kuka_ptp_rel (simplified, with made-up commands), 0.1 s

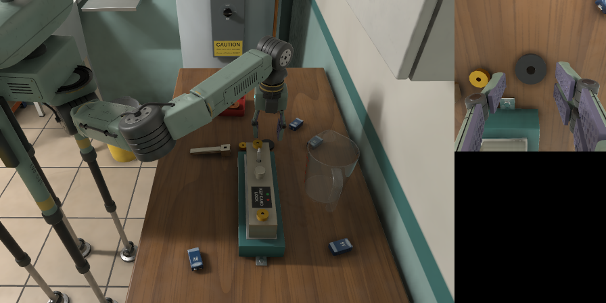R joints 43 107 -81 90 -73 98 -45, 757 43 55, 0 0 -100, 100 9 0, 56. Torso joints 611. Base. Camera 730 -742 702, -9 73 -68, 99 10 -2

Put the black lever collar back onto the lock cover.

PTP_REL {A1 -0.01, A2 -0.23, A3 -0.22, A4 0.11, A5 -0.22, A6 -0.23, A7 0.02}
